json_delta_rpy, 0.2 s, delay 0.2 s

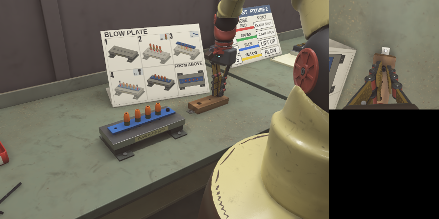R 449 -561 913, 0 -1 -100, -99 17 0, 10. Base. Camera 34 384 1392, 51 -71 -49, -81 -58 0

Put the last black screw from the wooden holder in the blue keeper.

{"arm": {"position": {"x": 0.1, "y": 0.4, "z": 6.7}, "rotation": {"roll": 0.1, "pitch": 0.1, "yaw": 0.0}, "grip": 0.00}}
